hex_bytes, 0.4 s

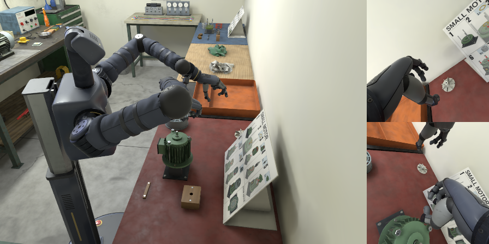R 26 656 1046, 1 100 -1, 88 0 48, 10, tips 17 29 106, 18 64 108, 7 43 74, -10 41 66, -22 39 60. L 157 629 1211, 36 93 2, -92 36 15, 56, tips 17 -6 124, 18 -93 125, 4 -60 114, -10 -40 66, -22 -39 60. Base. Camera 873, -1 54 84, 100 1 0

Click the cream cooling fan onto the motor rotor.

800800800800800800E618008008008008008008008008008008008008008008008008008008008008000007FA8337FE82F7D97FA8167367FE800800800800800800800800800
